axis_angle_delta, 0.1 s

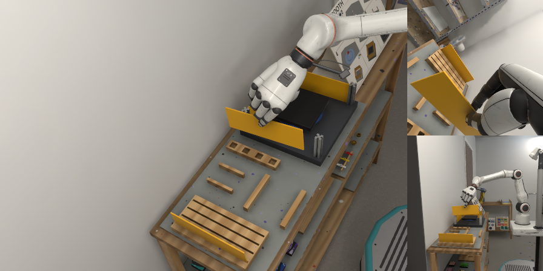R 621 302 243, 44 11 -89, 1 99 12, 0, tips 22 56 176, 24 75 178, 9 64 89, -14 61 80, -31 59 72. Base. Camera 158 1031 1159, 47 -48 -74, -81 -57 -15

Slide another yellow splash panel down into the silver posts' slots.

position: 0.1 -5.3 -0.2; rotation: -0.33 0.82 -0.46 1.2; thumb: 0.1 1.7 -0.6; index: 0.3 -1.6 -0.6; middle: 0.0 0.0 0.0; ring: 0.0 0.0 0.0; little: 0.1 0.0 0.0
base: 0.0 0.0 0.0
